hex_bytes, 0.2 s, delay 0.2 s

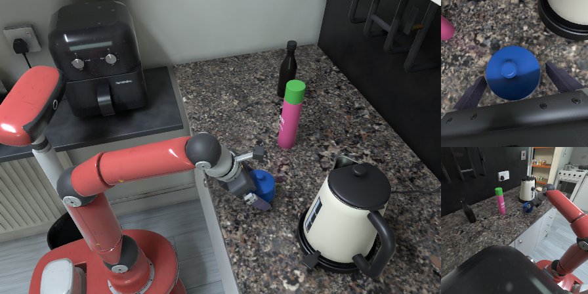R 82 706 535, 57 81 17, 29 0 -96, 110. Camera 1660, -1 72 69, 100 1 0

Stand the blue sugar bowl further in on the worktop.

80680A8218068007F85ED
